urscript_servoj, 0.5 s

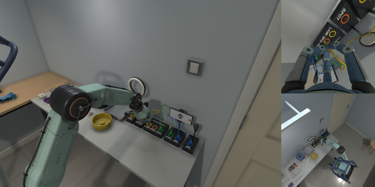R joints 2 18 94 -5 32 -4, 593 -33 132, 43 -6 -90, 90 11 42, 4, tips 0 -7 144, 12 2 145, -11 1 145. Torso joints 177. Base. Camera -34 -437 818, 68 49 -54, 58 -82 -1
servoj([0.0342, 0.3085, 1.6454, -0.0826, 0.5513, -0.0655])
rq_move(248)
set_thumb([0.000, -0.007, 0.144])
set_index([0.012, 0.002, 0.145])
set_middle([-0.011, 0.001, 0.145])
set_torso([0.177])
set_base([0.000, 0.000, 0.0000])

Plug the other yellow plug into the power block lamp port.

servoj([0.0269, 0.4178, 1.6220, -0.0374, 0.3080, -0.0049])
rq_move(251)
set_thumb([0.000, -0.003, 0.142])
set_index([-0.010, -0.004, 0.132])
set_middle([0.013, -0.004, 0.130])
set_base([0.000, 0.000, 0.0003])
